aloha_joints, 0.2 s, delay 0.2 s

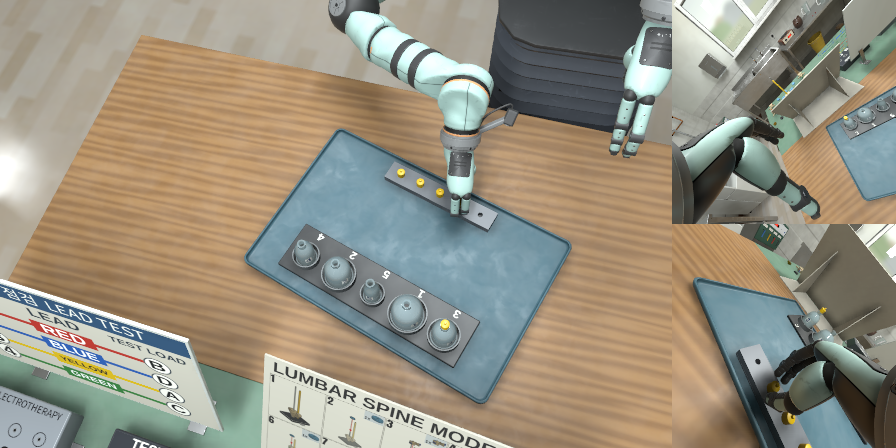R joints 29 39 -41 117 44 -95 81, 456 -152 36, 0 0 -100, 100 9 0, 21, tips 13 22 105, 20 57 105, 5 56 105. L joints 127 49 -86 100 116 -95 109, 495 24 415, 0 0 -100, -100 0 0, 81, tips 13 10 103, 18 -89 104, 3 -90 105. Torso joints 254. Camera 991 -110 1103, -37 -21 -90, -26 96 -11
[2.212, 0.848, -1.499, 1.748, 2.030, -1.666, 1.901, 1.00, 0.013, 0.010, 0.103, 0.018, -0.089, 0.104, 0.003, -0.090, 0.105, 0.510, 0.684, -0.714, 2.034, 0.776, -1.653, 1.414, 0.26, 0.013, 0.022, 0.105, 0.020, 0.057, 0.105, 0.005, 0.056, 0.105, 0.254]

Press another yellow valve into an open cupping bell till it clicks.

[2.212, 0.848, -1.499, 1.748, 2.030, -1.666, 1.900, 1.00, 0.013, 0.010, 0.103, 0.018, -0.089, 0.104, 0.003, -0.090, 0.105, 0.504, 0.683, -0.719, 2.025, 0.760, -1.635, 1.408, 0.00, 0.013, 0.032, 0.105, 0.020, 0.046, 0.106, 0.005, 0.047, 0.105, 0.254]
